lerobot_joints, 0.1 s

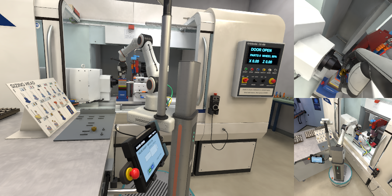R joints 26 22 82 -32 47 23, 698 -339 1163, 6 1 -100, 65 -76 3, 9, tips 18 44 155, 30 84 157, 9 63 99, -14 59 88, -30 58 79. Torso joints 581. Base. Camera -393 911 1273, 49 -85 -20, -86 -51 4
{"j1.pos": 25.9, "j2.pos": 22.3, "j3.pos": 82.2, "j4.pos": -31.9, "j5.pos": 46.6, "j6.pos": 23.5, "grip.pos": 6, "thumb_x.pos": 18.2, "thumb_y.pos": 43.7, "thumb_z.pos": 155.1, "index_x.pos": 29.5, "index_y.pos": 84.4, "index_z.pos": 156.9, "middle_x.pos": 8.8, "middle_y.pos": 63.1, "middle_z.pos": 99.1, "ring_x.pos": -14.1, "ring_y.pos": 59.0, "ring_z.pos": 88.0, "little_x.pos": -30.5, "little_y.pos": 57.7, "little_z.pos": 79.3, "t1.pos": 580.6, "forward.pos": 0.0, "left.pos": 0.0, "turn_left.pos": 0.0}

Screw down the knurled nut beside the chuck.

{"j1.pos": 25.8, "j2.pos": 22.3, "j3.pos": 82.2, "j4.pos": -32.0, "j5.pos": 46.7, "j6.pos": 23.6, "grip.pos": 0, "thumb_x.pos": 24.9, "thumb_y.pos": 51.0, "thumb_z.pos": 152.2, "index_x.pos": 27.0, "index_y.pos": 78.2, "index_z.pos": 154.1, "middle_x.pos": 8.7, "middle_y.pos": 63.1, "middle_z.pos": 98.8, "ring_x.pos": -14.3, "ring_y.pos": 58.9, "ring_z.pos": 87.6, "little_x.pos": -30.2, "little_y.pos": 57.8, "little_z.pos": 79.0, "t1.pos": 580.6, "forward.pos": 0.0, "left.pos": 0.0, "turn_left.pos": 0.0}
